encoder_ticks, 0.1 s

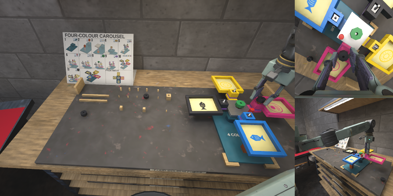R joints 76 103 -81 64 -82 103 -134, 685 -422 168, 0 0 -100, 82 57 0, 35. Torso joints 618. Base. Camera 239 5 553, 73 5 -68, 7 -100 0
2908,3222,1126,2775,1120,3225,522,35,618,0,0,2048

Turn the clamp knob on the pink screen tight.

2908,3219,1130,2775,1116,3228,384,0,618,0,0,2048
